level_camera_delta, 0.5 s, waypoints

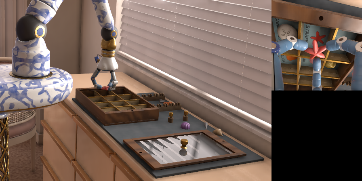R -93 546 1905, 0 100 0, 99 0 11, 39, tips 0 -27 133, 24 14 132, -24 14 133. Base. Camera 614, 2 27 96, 100 -7 0

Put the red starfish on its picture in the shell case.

R499517499500499500485t500501499i498499499m502499499 B500500500
